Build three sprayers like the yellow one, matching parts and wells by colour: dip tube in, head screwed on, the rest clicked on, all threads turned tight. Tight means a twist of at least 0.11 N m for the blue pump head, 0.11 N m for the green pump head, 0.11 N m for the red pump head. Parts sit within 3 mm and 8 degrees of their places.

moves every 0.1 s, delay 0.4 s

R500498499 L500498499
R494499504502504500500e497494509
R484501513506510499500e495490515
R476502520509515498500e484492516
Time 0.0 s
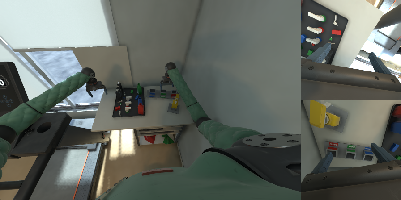C549 R542664432500600500404500473110e593654326 L390657403500600500404500473110e337602288

R472502523510517497500e472497515
R472502522510517497500 L500499498
R471501522510518498500 L500499498
R473501522510518498500
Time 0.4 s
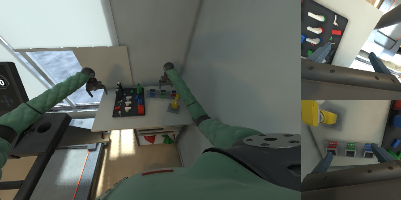C549 R538664436502600505402503482110e593653327 L390657403500600500404500473110e336602288

R473502521510517498500
R474501521510517497500
R474502521511517497500
R474501522511517497500
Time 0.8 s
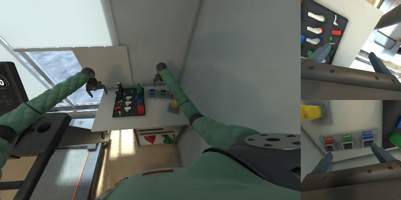C549 R527666446508598517401507507110e583653331 L390657403500600500404500473110e337602287

R474502522510517498500
R473501522510518498500e453490513
R475501521510517498500e454489512
R474501518511517497500
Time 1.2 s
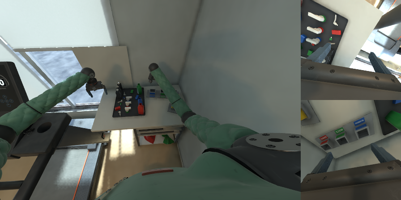C549 R516667455518595527406509532110e570652335 L390657403500600500404500473110e337602287

R475499516511517497500
R478497501511514497500
R485492482512509496500
R494490462511503496500
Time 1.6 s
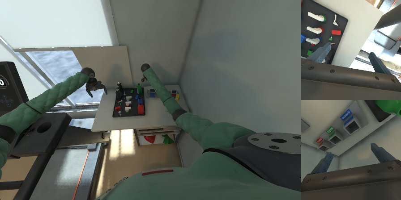C549 R506668465529590534417506555110e555650339 L391657403500600500404500473110e337602287

R500486450509497496500
R505486444507494496500e525524471
R507486443507494495500e528521473
R506486444507494496500e527519474
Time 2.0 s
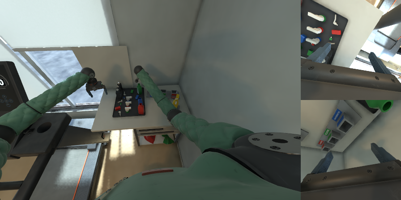C549 R498667463540582542428500569110e546649338 L391657403500600500404500473110e338601287

R505487443506494496500e525518474
R504487444506494495500e524514476
R505486444506494495500e525512476
R505486444507494496500e525510477
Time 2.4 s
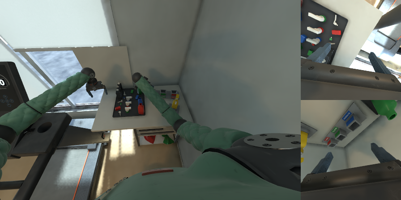C549 R498661441541574554423497564110e556661326 L391657403500600500404500473110e337602288

R506486442507494496500e525509477
R506486444506495495500e520509476
R505486443506494495500e506517461
R504486442506494495500e492525443
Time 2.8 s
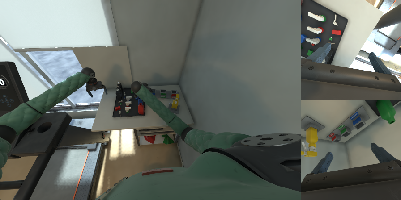C549 R498656418540566564417496556110e567668314 L391657403500600500404500473110e337602288

R504486441507494495500e483528429
R504485442507494495500e480524424
R505486443507494495500e491516433
R505486443507494495500e508508452
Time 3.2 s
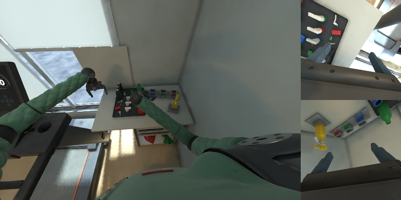C549 R499651396538557573413496549110e576673301 L390657403500600500404500473110e337602288

R505486445507495495500e521501469
R505488449506495496500e515501465
R504488453506495497500e506502456
R503490460505496497500e504502463
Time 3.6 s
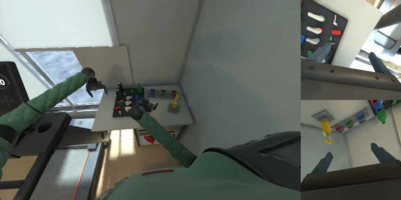C549 R500644373534548581409497541110e572683272 L391657404500600500404500473110e338602289

R502491467504497497500e508500478
R502494479503498498500e507499492
Re502500499
R502499499
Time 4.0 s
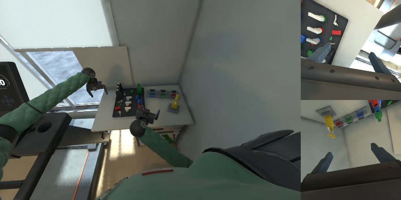C549 R501640352530539587406499534110e578684254 L390657404500600500404500473110e337602289

hold
hold
R501499498
hold
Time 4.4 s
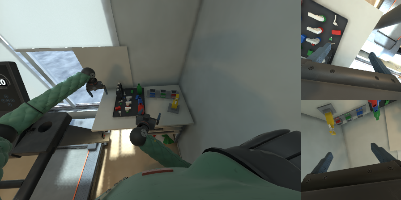C549 R501638346529535589405500531110e581683248 L390657405500600500404500473110e338602290

R502498497
R502498497
hold
hold
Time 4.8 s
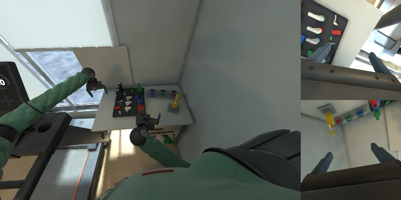C549 R501638346529535589405500531110e581683247 L390657404500600500404500473110e338602289

hold
B502501496
B507504489
B514507479
B520510469
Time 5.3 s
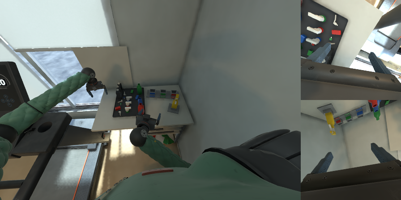C549 R501638345529535589405500531110e581683247 L390657404500600500404500473110e338602290

B526512460
B530515453
B535517446
B537518442
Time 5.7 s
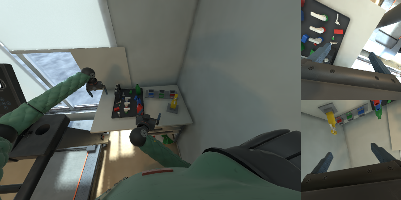C549 R501638346529535589405500531110e580683249 L390657405500600500404500473110e337602291

B540518438
B541518436
B539518439
B538518441
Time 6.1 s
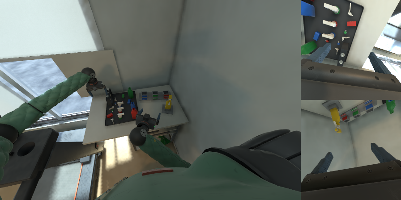C549 R501638346529536589405500531110e581683248 L390658405500600500404500473110e338602290

B536517444
B532515450
B528513457
B522511466
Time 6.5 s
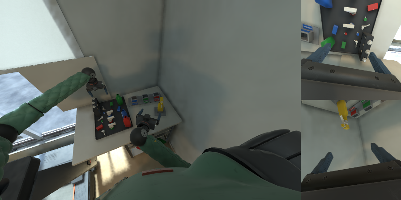C549 R502638345529536589405500531110e582683247 L391657405500600500404500473110e338602290

B516508475
B509505485
hold
hold
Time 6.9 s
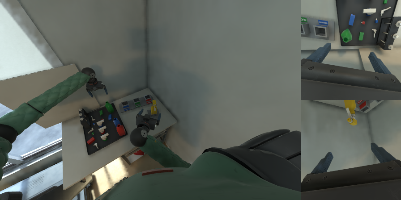C549 R502638345529536589405500531110e582683246 L391657404500600500404500473110e338602289

hold
hold
hold
hold
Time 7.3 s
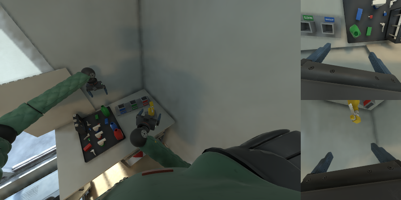C549 R502638344529536589405500531110e582683245 L391657403500600500404500473110e338602288

hold
hold
hold
L508493488500501500460
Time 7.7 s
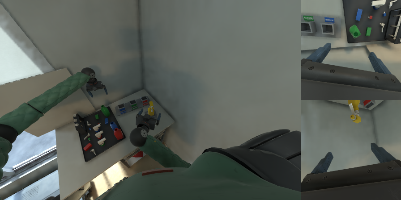C549 R501638345529535589405500531110e581683248 L390657405500600500404500473110e337602290

L515490477500502500500
L523494466500503500500
L528501459500504500500
L530507455500504500500
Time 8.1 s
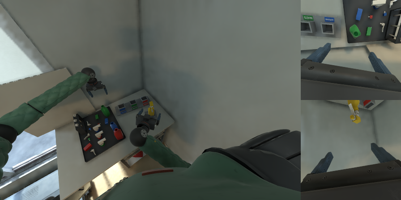C549 R501638345529535589405500531110e581683247 L390657404500600500404500473110e338602289

L529509455500504500500e494507483
L530512454500504500500
L529512456500505500500
L531515455499505500500
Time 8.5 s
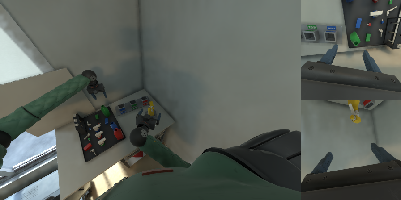C549 R501638345529535589405500531110e581683247 L398656392500600500403500477070e334603283

L529515456499504500500
L529516456499504500500
L529517456500504500500e499510487
L528518458500504500500
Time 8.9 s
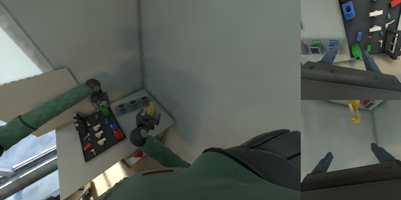C549 R501638345529535589405500531110e581683247 L409661374500600501401500483070e331607275

L527520459500504500500
L524520464500504500500
L521520468500503500500
L516520476499503500500
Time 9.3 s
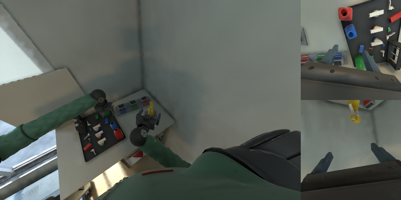C549 R501638346529535589405500531110e581683248 L420668356500600500401500489070e330612269

L512519483
L507511491500501500500
L504504496
hold
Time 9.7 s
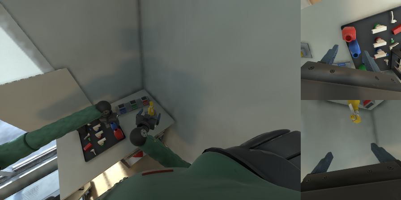C549 R501638346529535589405500531110e581683248 L430676341500600501400500494070e331617264

hold
hold
hold
L502497499
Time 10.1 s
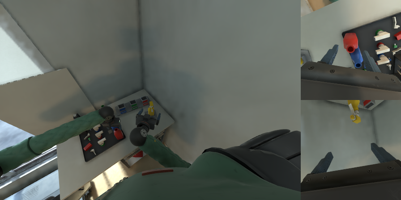C549 R501638346529535589405500531110e581683248 L432682337500600500400500496070e332620262

hold
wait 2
L501502500500494500500
L501505501500488500500
L501508501500484500500
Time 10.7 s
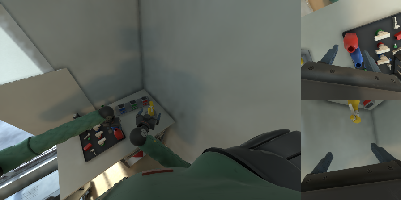C549 R501638346529535589405500531110e581683248 L433681337500600500400500496070e332620263

L501511501500484500500e504508498
L501518501500487500500
L501525501501491500500
L501529500501495500500
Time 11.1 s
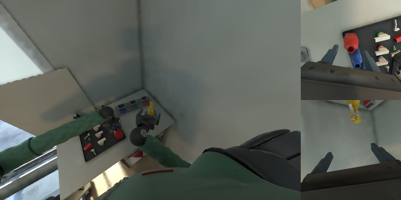C549 R501638346529535589405500531110e581683248 L433683337500600500401500488070e333621262

L500530499
L500525500500500501500
L501520499
L502511499
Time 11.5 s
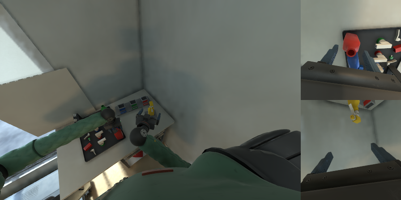C549 R501638346529535589405500531110e581683248 L433690338500600500405500470070e335625260

hold
hold
L501498500500500500482
hold
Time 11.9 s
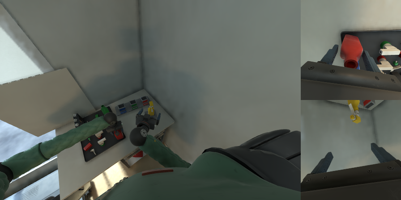C549 R501638346529535589405500531110e581683248 L432701338500600500405500468070e337629259

hold
hold
hold
hold
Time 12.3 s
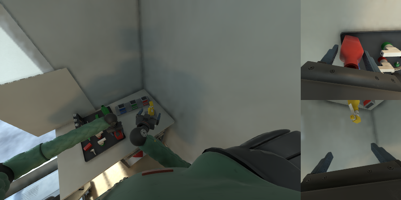C549 R501638346529535589405500531110e581683248 L432702338500600500405500468062e337630258

hold
hold
L501480499e496492505
L502460500e492486507
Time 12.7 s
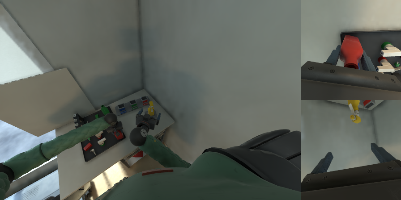C549 R501638346529535589405500531110e581683248 L432702338500600500405500468054e337630258

L502447502500499500500e492483510
L504445503500499500500e494484512
L505444507500499500500e496485517
L507446511500499500500e500486522
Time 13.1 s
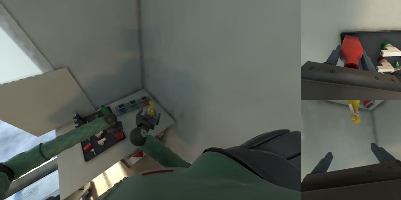C549 R501638346529535589405500531110e581683248 L432700338500600500405500468054e337629259

L510447517
L513448524500499500500
L516454530
L519460536500499500500
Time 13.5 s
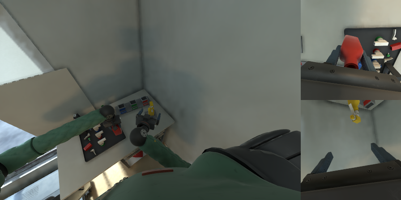C549 R501638346529535589405500531110e581683248 L433679340500600501406500467054e334622263

L522468541500498500500
L524475546
L525484549e531494546
L525491550500499500500e532494543
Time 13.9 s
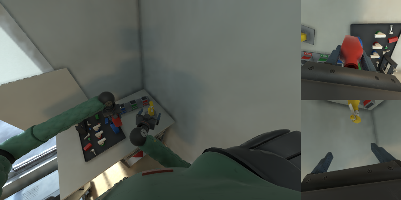C549 R501638346529535589405500531110e581683248 L438658349500600500406500466054e337618276

L525498550
R501499499 L526503550501499500500
L526509549
L526511550501499500500
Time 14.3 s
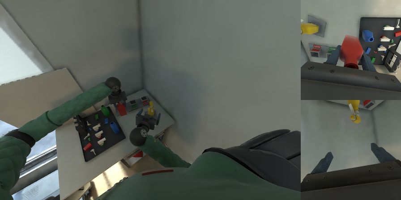C549 R501638345529535589405500531110e581683248 L447648367500600500407500464054e348616293

L524515548
L524518547501499501500
L523521547501499500500e541497529
L523522547501498500500
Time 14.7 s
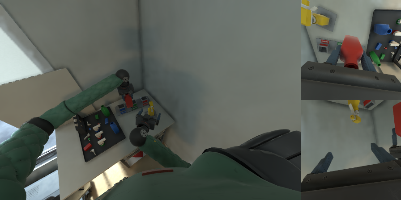C549 R501638345529536589405500531110e581683247 L457650388500600500407500463054e362615308

L521524545
L522527544
L520529542501499500500
L519530540
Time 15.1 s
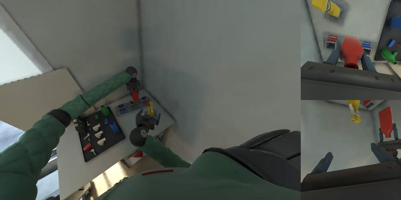C549 R501638345529536589405500531110e580683247 L467657407500600499408500462054e378614319

L516530536
L513529530501499500500
L509528521
L506525514e531498508
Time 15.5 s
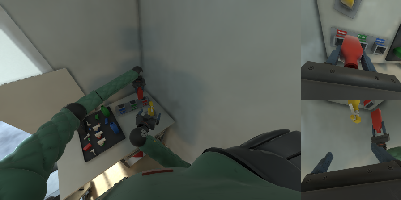C549 R501638345529536589405500531110e580683247 L476668425500600499408500460054e396614328

L502515506
hold
hold
hold
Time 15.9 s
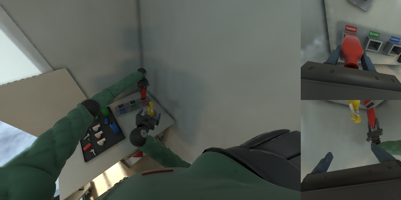C549 R501638345529536589405500531110e580683246 L482680438500600499409500459054e413613333

hold
hold
L499499499
L498499498
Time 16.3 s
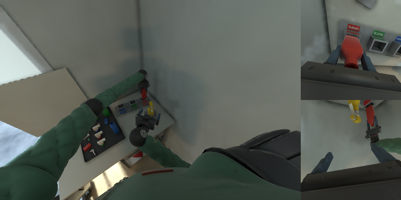C549 R500638345529536589405500531110e580683246 L483684440500600500409500459054e416613334

hold
hold
hold
hold
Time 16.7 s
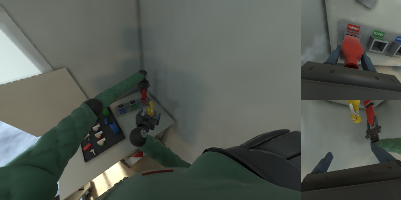C549 R501638345529536589405500531110e580683247 L483684440500600500409500459054e416613334

L498501499501499500500
L497504499
L497507499
L499508499
L500514499
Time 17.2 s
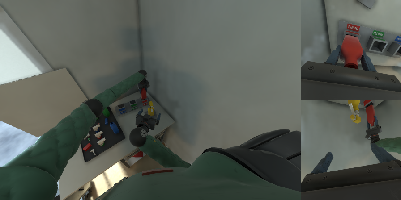C549 R500638345529536589405500531110e580683247 L483684440500600500409500459054e416613333

L499519498
L499523498
L499522498
L500517498
